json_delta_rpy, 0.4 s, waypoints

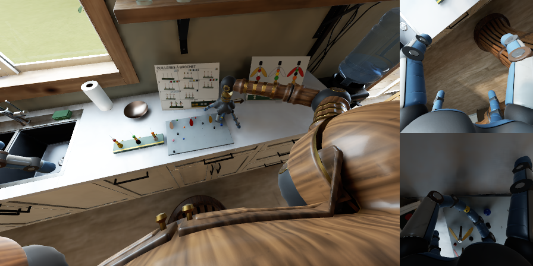R 619 -344 20, 0 0 -100, -62 79 0, 10, tips 0 -15 162, 132 0 169, 0 14 162, -134 0 166. L 265 359 485, 0 0 -100, 15 -99 0, 195, tips 0 110 179, 110 0 179, 0 -110 179, -110 0 179. Base. Camera 101 -21 750, 52 -17 -84, -30 -95 0

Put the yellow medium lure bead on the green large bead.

{"right": {"position": {"x": -0.4, "y": 7.6, "z": 39.4}, "rotation": {"roll": 0.0, "pitch": 0.2, "yaw": -1.8}, "grip": 0.00, "thumb": {"thumb_x": 0.0, "thumb_y": 2.9, "thumb_z": -2.0}, "index": {"index_x": -2.7, "index_y": 0.0, "index_z": 2.1}, "middle": {"middle_x": -0.1, "middle_y": -3.8, "middle_z": -2.8}, "ring": {"ring_x": 13.1, "ring_y": 0.0, "ring_z": 8.0}}, "left": {"position": {"x": -0.3, "y": 0.1, "z": -0.1}, "rotation": {"roll": -0.1, "pitch": 0.0, "yaw": 0.0}, "ring": {"ring_x": -0.1, "ring_y": 0.0, "ring_z": 0.0}}}
